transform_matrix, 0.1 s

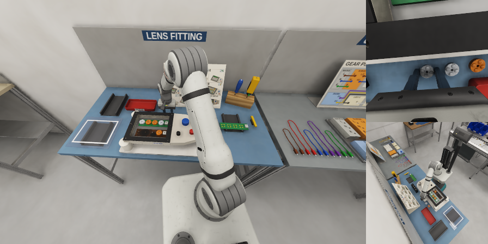R 601 159 -1, 0 0 -100, 20 98 0, 38. Base. Head -8 51. Camera -1 139 641, 62 -9 -78, -14 -99 0
matrix: -0.980 0.199 0.001 0.601 0.199 0.980 0.001 0.159 -0.001 0.001 -1.000 -0.001; gripper: 0.038
base: 0.000 0.000 0.000
head: -0.141 0.890

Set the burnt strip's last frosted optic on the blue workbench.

matrix: -0.980 0.199 0.002 0.601 0.199 0.980 0.002 0.159 -0.001 0.002 -1.000 -0.002; gripper: 0.044
